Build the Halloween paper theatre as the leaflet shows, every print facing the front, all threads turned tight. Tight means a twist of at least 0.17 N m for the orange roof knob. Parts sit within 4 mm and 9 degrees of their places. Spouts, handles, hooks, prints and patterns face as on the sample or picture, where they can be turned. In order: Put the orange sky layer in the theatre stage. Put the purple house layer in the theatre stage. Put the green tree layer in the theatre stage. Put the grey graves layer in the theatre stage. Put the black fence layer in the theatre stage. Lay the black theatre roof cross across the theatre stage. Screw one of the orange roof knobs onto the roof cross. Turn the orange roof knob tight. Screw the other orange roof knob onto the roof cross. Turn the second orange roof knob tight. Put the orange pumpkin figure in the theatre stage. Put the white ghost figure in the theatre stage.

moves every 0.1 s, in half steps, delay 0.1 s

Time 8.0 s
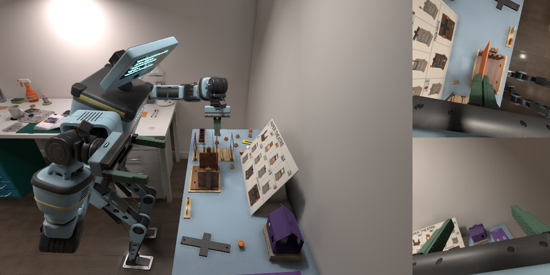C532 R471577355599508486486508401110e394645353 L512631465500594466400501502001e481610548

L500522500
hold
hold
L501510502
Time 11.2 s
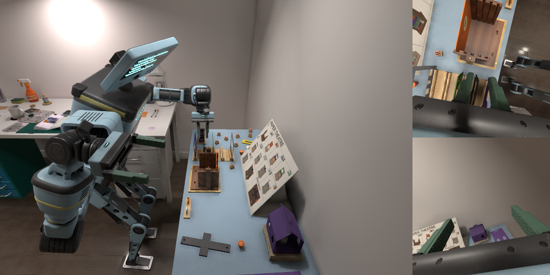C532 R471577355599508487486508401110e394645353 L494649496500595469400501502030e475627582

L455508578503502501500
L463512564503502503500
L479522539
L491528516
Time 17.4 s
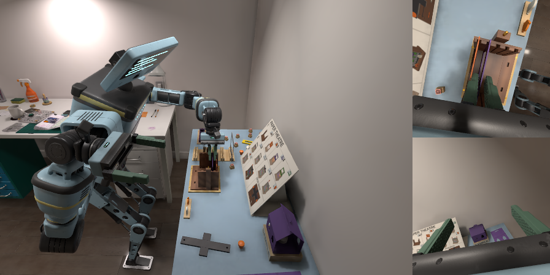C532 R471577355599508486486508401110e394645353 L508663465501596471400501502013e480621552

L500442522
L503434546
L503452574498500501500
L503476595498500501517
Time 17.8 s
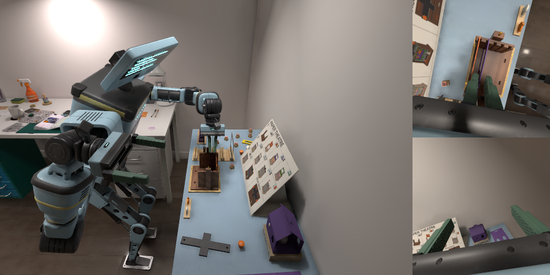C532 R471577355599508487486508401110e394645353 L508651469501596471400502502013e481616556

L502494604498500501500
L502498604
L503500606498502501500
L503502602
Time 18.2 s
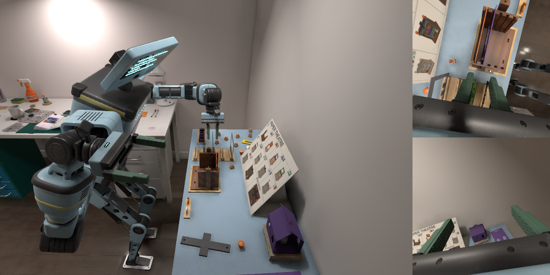C532 R471577355599508487486508401110e394645353 L508648492501595469400501502030e478617577

L502510592
L502518577
L501528547
L501532519
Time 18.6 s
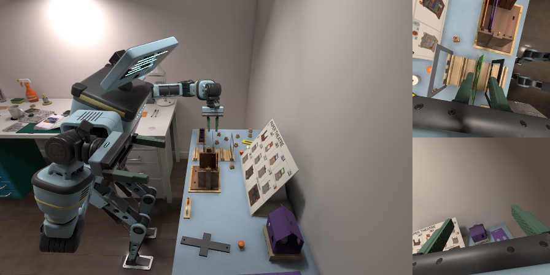C532 R471577355599508487486508401110e394645353 L509650512500595469400501502030e471619593

L501524504
L502508499498500501500
hold
hold
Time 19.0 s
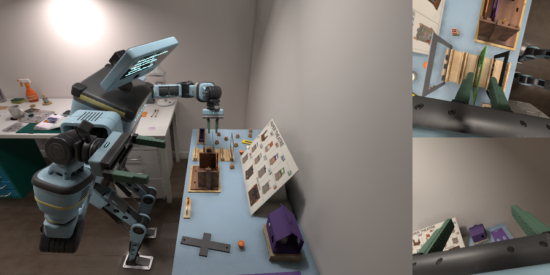C532 R471577355599508487486508401110e394645353 L509655514500595468400501503030e469622596

L500512500501500497486
L500524500500500496500
L500532500500498494500
L502534499
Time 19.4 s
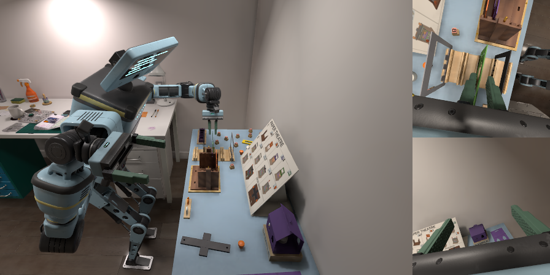C532 R471577355599508486486508401110e394645353 L509657514501595468400502503016e469623596

L502534499501500497500
L502528499
L500514500
hold
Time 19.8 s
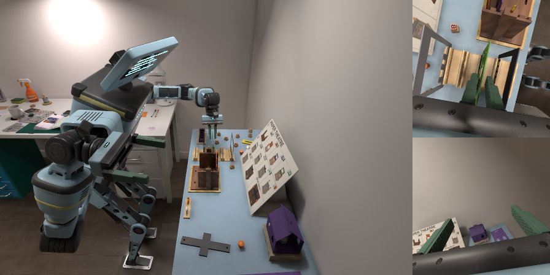C532 R471577355599508486486508401110e394645353 L509664514504595468400505502016e468626597

hold
L500500500500500500484
hold
hold
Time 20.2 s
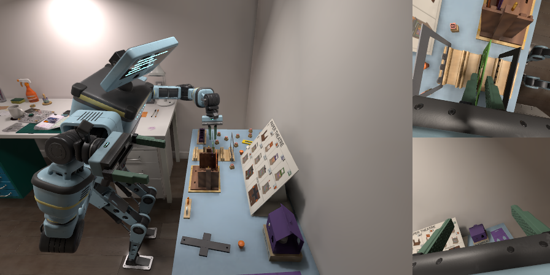C532 R471577355599508486486508401110e394645353 L509665514504595468400505502009e468627597

hold
hold
hold
L500480500
L500456500
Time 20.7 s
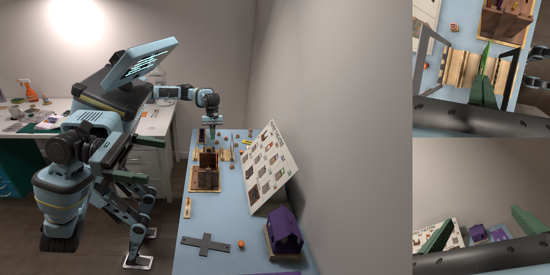C532 R471577355599508486486508401110e394645353 L509665514504595469400505502001e468627597

L499428498
L497404497
L498392490499500503500
L496396478e519442473
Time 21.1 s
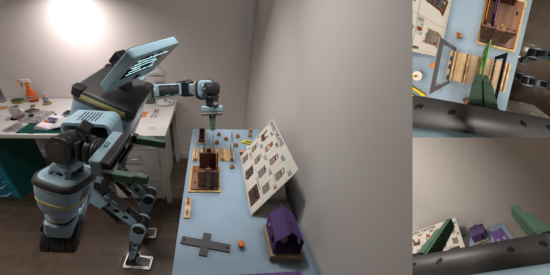C532 R471577355599508486486508401110e394645353 L509647514504595468400505502001e470620596

L493404455e526440456
L492416436501500502500
L489438416
L487456402501500502500
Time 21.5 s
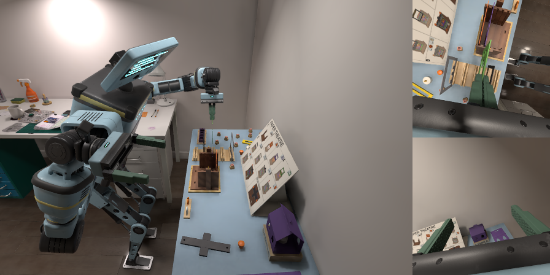C532 R471577355599508486486508401110e394645353 L508627503502595468400503502001e475608586

L489480395
L488492393499500503500
L487500391
L488510397
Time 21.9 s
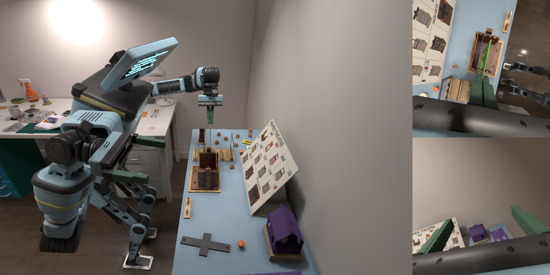C532 R471577355599508486486508401110e394645353 L505623479500595468400501502001e480601566

L489534423
L494556453
L499560481
L500548496
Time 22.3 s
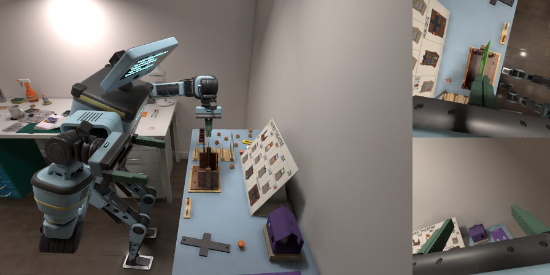C532 R471577355599508486486508401110e394645353 L503631465501595469400501502001e481603552

L500526500
hold
hold
L501500502501500502500
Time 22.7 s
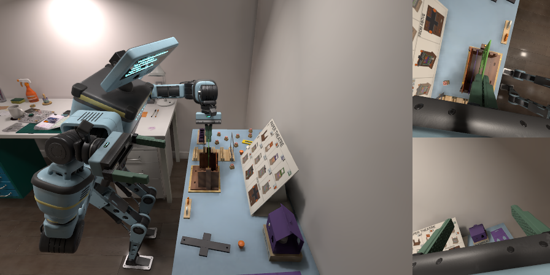C532 R471577355599508486486508401110e394645353 L503636464501595468400502502001e481607553

hold
hold
L500510500
L499522498
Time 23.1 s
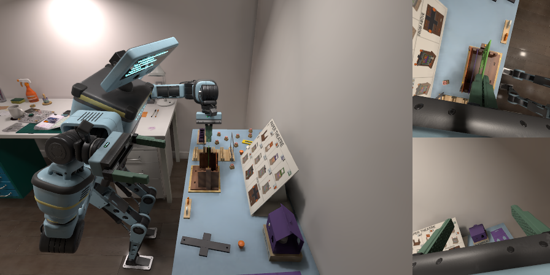C532 R471577355599508486486508401110e394645353 L503636465500595468400501502001e481607553

L500534500
L502544499
L502564499
L500582500
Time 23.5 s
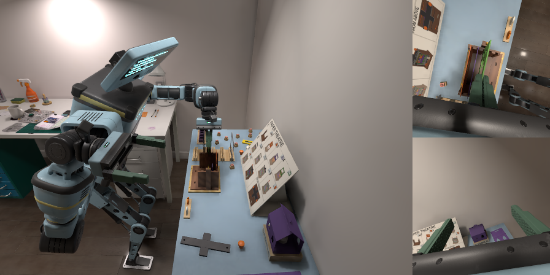C532 R471577355599508486486508401110e394645353 L503645464500595468400501502001e481611553

L500580500
L500566500
L500542500
L498522501
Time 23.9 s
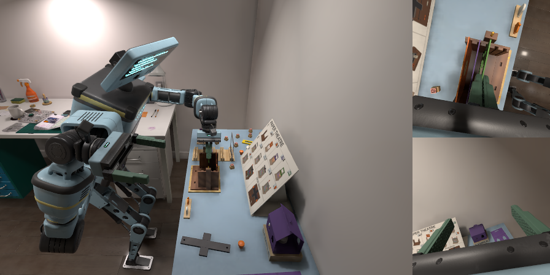C532 R471577355599508487486508401110e394645353 L503661465500595469400501502001e480620555

hold
L500502500500500500512
hold
hold
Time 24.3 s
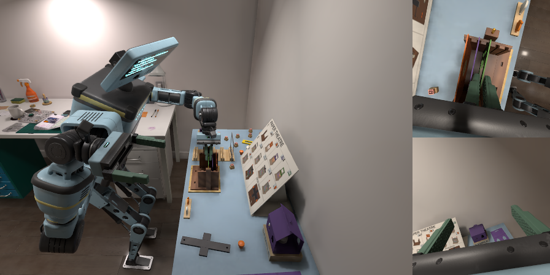C532 R471577355599508486486508401110e394645353 L503663465500595469400501502013e480622555

hold
hold
hold
L500484500
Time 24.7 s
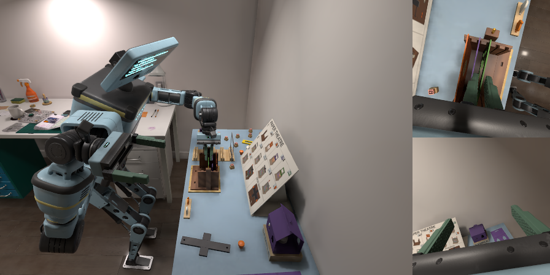C532 R471577355599508486486508401110e394645353 L503663465500595469400501502013e480622555

L503466503
L514450518
L526448539
L541464561497500499500
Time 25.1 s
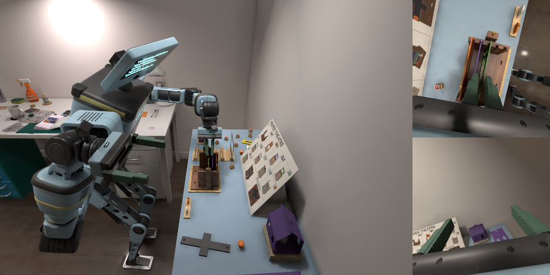C532 R471577355599508486486508401110e394645353 L505655467500595469400501502013e481618556

L553486576496500500517
L558498582
L558500582498500501500
L558500582
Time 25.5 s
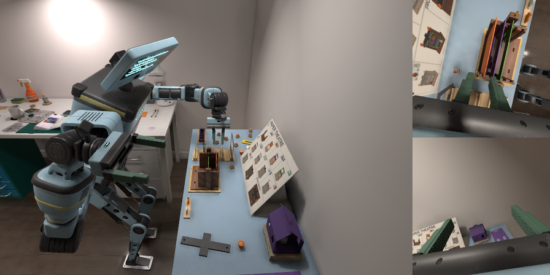C532 R471577355599508487486508401110e394645353 L517651484500594466400501502030e480617567

L558500582498500501500
L559500584497500499500
L558500582497500499500
L553502574
